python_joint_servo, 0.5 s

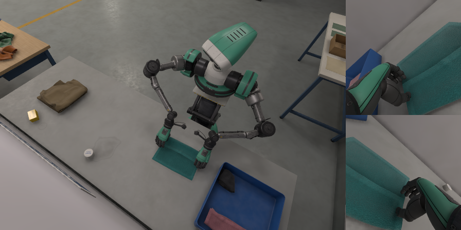R joints 110 36 -125 106 47 -53 92, 552 -108 32, 4 -1 -100, 100 0 4, 40, tips 15 20 124, 21 74 126, 4 75 125, -13 75 121, -27 77 109. L joints 64 49 -71 109 33 -69 63, 548 152 27, 5 0 -100, -100 0 -5, 38, tips 15 -21 124, 21 -74 125, 4 -73 125, -12 -74 122, -28 -76 109. Torso joints 240. Base. Camera 1018 168 1161, -51 -25 -82, -50 86 5
right.servo_j([1.929, 0.628, -2.180, 1.851, 0.823, -0.931, 1.601])
right.gripper.move(0.040)
right.move_thumb(0.015, 0.020, 0.124)
right.move_index(0.021, 0.074, 0.126)
right.move_middle(0.004, 0.075, 0.125)
right.move_ring(-0.013, 0.075, 0.121)
right.move_little(-0.027, 0.077, 0.109)
left.servo_j([1.117, 0.860, -1.246, 1.902, 0.569, -1.205, 1.104])
left.gripper.move(0.038)
left.move_thumb(0.015, -0.021, 0.124)
left.move_index(0.021, -0.074, 0.125)
left.move_middle(0.004, -0.073, 0.125)
left.move_ring(-0.012, -0.074, 0.122)
left.move_little(-0.028, -0.076, 0.109)
torso.move(0.240)
base.move(0.000, 0.000, 0.000)

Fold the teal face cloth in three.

right.servo_j([1.976, 0.625, -2.182, 1.843, 0.861, -0.921, 1.579])
right.gripper.move(0.057)
right.move_thumb(0.015, 0.011, 0.124)
right.move_index(0.021, 0.083, 0.126)
right.move_middle(0.004, 0.083, 0.125)
right.move_ring(-0.013, 0.083, 0.121)
right.move_little(-0.027, 0.086, 0.110)
left.servo_j([1.148, 0.851, -1.226, 1.898, 0.590, -1.227, 1.081])
left.gripper.move(0.052)
left.move_thumb(0.015, -0.014, 0.124)
left.move_index(0.021, -0.080, 0.125)
left.move_middle(0.004, -0.080, 0.125)
left.move_ring(-0.013, -0.081, 0.122)
left.move_little(-0.028, -0.083, 0.109)
